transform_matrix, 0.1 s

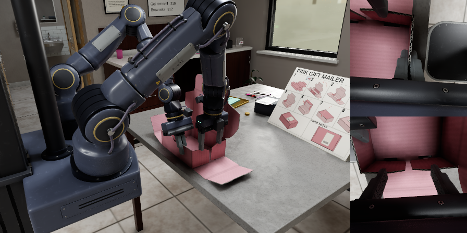R 467 -106 85, 2 11 -99, 100 1 2, 73. L 390 -41 50, 1 -34 -94, -100 2 -2, 3. Base. Camera -94 -783 545, 48 79 -37, 84 -53 -4
right matrix: -0.010 1.000 0.015 0.467 0.994 0.008 0.107 -0.106 0.107 0.016 -0.994 0.085; gripper: 0.073
left matrix: -0.020 -1.000 0.010 0.390 -0.939 0.015 -0.344 -0.041 0.343 -0.016 -0.939 0.050; gripper: 0.003
base: 0.000 0.000 0.000

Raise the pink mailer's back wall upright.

right matrix: -0.007 1.000 -0.001 0.466 0.994 0.007 0.105 -0.106 0.105 -0.001 -0.994 0.076; gripper: 0.074
left matrix: -0.019 -1.000 0.009 0.391 -0.939 0.015 -0.343 -0.041 0.343 -0.015 -0.939 0.050; gripper: 0.018
